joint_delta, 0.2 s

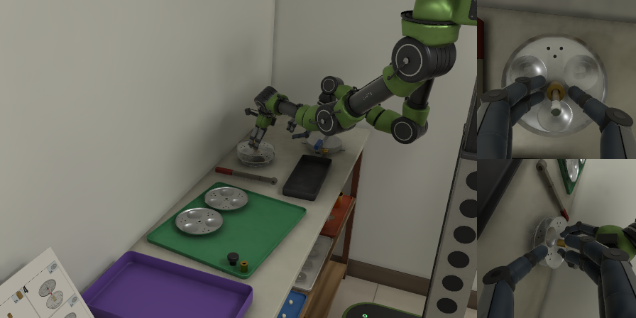R joints 20 -1 109 20 -99 -64, 538 -228 126, 59 66 -47, 31 36 88, 21, tips 0 -20 145, 12 19 146, -12 19 147. L joints -31 41 48 31 -58 106, 670 -170 78, 28 1 -96, 0 -100 -1, 29, tips 0 23 146, 12 -22 147, -12 -22 147. Torso joints 706. Base. Camera 6 1626 964, 34 -83 -45, -92 -39 2

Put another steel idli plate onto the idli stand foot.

R500499501500500500501t500500500i500500500m500500500 L491456603473451540499t500501500i500500500m500500500 B500500500
